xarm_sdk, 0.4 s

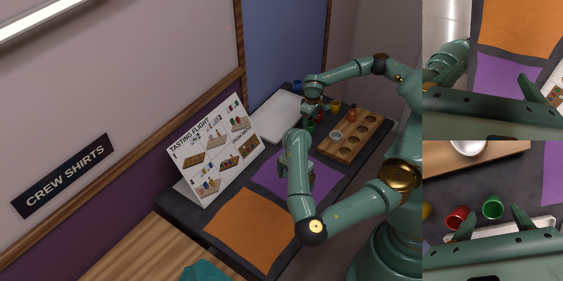R 565 -90 72, 1 0 -100, 0 100 0, 71. L 377 329 188, -1 0 -100, 100 -1 -1, 110. Base. Camera -80 1088 1276, 54 -48 -69, -74 -66 -12
right.set_servo_cartesian([564.8, -90.4, 72.1, 180.0, 0.4, -179.8])
right.set_gripper_position(549)
left.set_servo_cartesian([376.5, 328.9, 187.9, -179.6, -0.1, 89.3])
left.set_gripper_position(850)
base.move(0.0, 0.0, 0.0)

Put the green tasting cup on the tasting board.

right.set_servo_cartesian([565.5, -90.3, 41.5, 179.9, 0.5, -179.8])
left.set_servo_cartesian([376.8, 328.8, 187.8, -179.6, -0.1, 89.3])
base.move(0.0, 0.1, 0.0)
